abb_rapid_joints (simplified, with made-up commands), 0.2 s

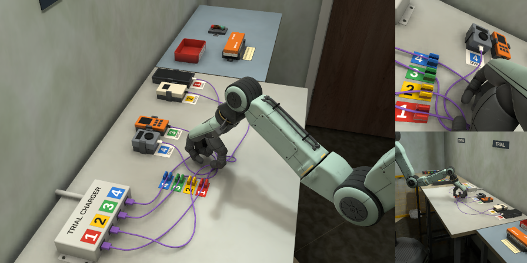R joints -2 16 98 4 -89 -2, 627 61 868, -21 3 -98, 97 12 -20, 13, tips 22 34 129, 23 80 130, 8 52 89, -14 48 80. Torso joints 675. Base. Camera 84 643 1620, 56 -55 -62, -70 -71 1
MoveAbsJ [-2.4,16.5,97.9,4.4,-89.4,-2.5], v10, fine, tool0;
g_MoveTo 13.2;
Set_thumb [22.0,33.6,128.7];
Set_index [23.2,79.5,130.3];
Set_middle [7.5,52.3,89.1];
Set_ring [-13.6,48.0,79.9];
Set_torso [675.5];
Set_base [0.0,0.0,0.0];

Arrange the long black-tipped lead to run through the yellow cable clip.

MoveAbsJ [-1.7,15.8,103.2,5.3,-91.7,-2.6], v150, fine, tool0;
g_MoveTo 23.8;
Set_thumb [22.1,26.9,130.1];
Set_index [22.3,85.6,130.3];
Set_middle [7.5,52.6,88.6];
Set_ring [-13.6,48.0,80.0];
Set_base [0.1,0.0,0.0];
